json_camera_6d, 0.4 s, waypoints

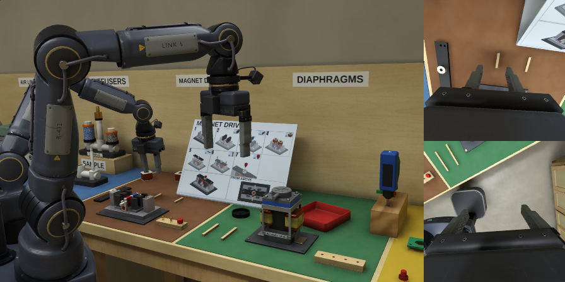R 30 13 888, 4 98 20, 62 13 -77, 110. L -218 103 1509, 11 94 34, 88 7 -48, 47. Base. Camera 499, -4 -98 -20
{"right": {"position": [0.030, 0.013, 0.888], "rotation": [0.782, -0.155, 0.604, 0.622, 0.130, -0.772], "gripper": 0.110}, "left": {"position": [-0.218, 0.103, 1.509], "rotation": [0.470, -0.347, 0.811, 0.876, 0.069, -0.478], "gripper": 0.047}, "base": [0.000, 0.000, 0.000]}

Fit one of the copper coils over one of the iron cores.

{"right": {"position": [0.030, 0.013, 0.888], "rotation": [0.782, -0.153, 0.604, 0.622, 0.129, -0.772], "gripper": 0.110}, "left": {"position": [-0.185, 0.083, 1.603], "rotation": [0.428, -0.452, 0.782, 0.890, 0.062, -0.452], "gripper": 0.058}, "base": [0.000, 0.000, 0.000]}
